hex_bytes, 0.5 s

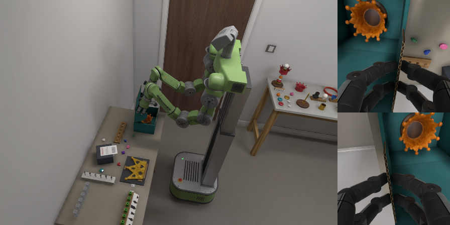R -77 1250 1475, -34 94 -1, -18 -7 -98, 0, tips 19 -13 146, 18 2 144, -18 6 146, -18 -9 146. L -100 1251 1298, -33 94 9, -7 7 -99, 0, tips 19 14 145, 18 -1 143, -18 -5 145, -18 10 146. Base. Camera 2294, 6 69 72, 100 -9 0

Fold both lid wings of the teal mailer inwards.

A167C787A7D33F37D1FFF800800800800800800800800800800800800A0C83887C84A3DF831FFF80080080080080080080080080080080380D800800800
